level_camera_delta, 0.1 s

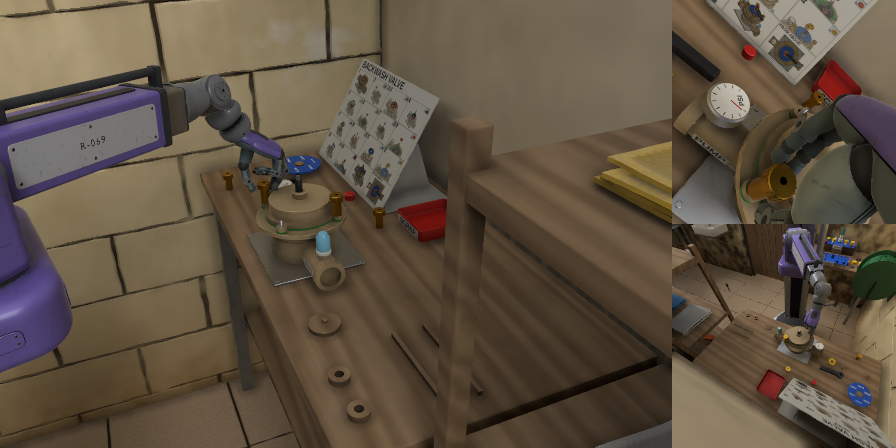R -176 548 1161, -9 99 -5, 90 10 42, 33, tips 15 23 122, 23 73 122, 6 70 122, -8 31 77, -18 32 68. Base. Camera 694, -2 49 87, 100 4 0

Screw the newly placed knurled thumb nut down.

R500500501502438501500t500500500i500498501m500501501r500500500l500500503 B500500500
